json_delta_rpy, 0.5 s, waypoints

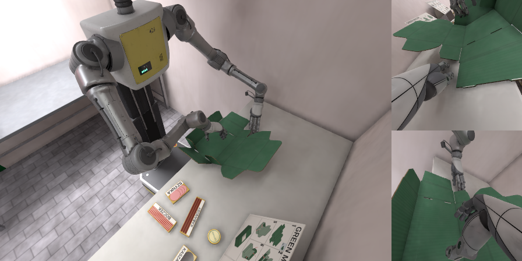R 432 80 887, -1 -1 -100, 60 80 -1, 69, tips 12 8 133, 25 93 135, 6 93 135, -11 94 131. L 544 402 782, 2 -5 -100, -36 93 -6, 40, tips 30 -104 101, 29 -155 104, 5 -166 109, -19 -157 105. Base. Camera 743 -484 1723, -40 50 -77, 82 58 -5

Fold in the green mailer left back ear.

{"right": {"position": {"x": -0.5, "y": -0.4, "z": -78.0}, "rotation": {"roll": 0.4, "pitch": -0.3, "yaw": -0.1}, "thumb": {"thumb_x": -0.5, "thumb_y": -0.2, "thumb_z": -0.1}, "index": {"index_x": -0.1, "index_y": 0.2, "index_z": -0.1}, "middle": {"middle_x": 0.0, "middle_y": 0.1, "middle_z": 0.0}, "ring": {"ring_x": 0.0, "ring_y": -0.2, "ring_z": 0.0}}, "left": {"position": {"x": 0.3, "y": 0.1, "z": 0.8}, "grip": 0.39, "thumb": {"thumb_x": -0.1, "thumb_y": -0.1, "thumb_z": 0.0}, "index": {"index_x": -0.2, "index_y": 0.0, "index_z": 0.6}, "middle": {"middle_x": 0.0, "middle_y": 0.5, "middle_z": 1.5}}, "base": {"forward": -0.1, "left": 0.1, "turn_left": 0.0}}
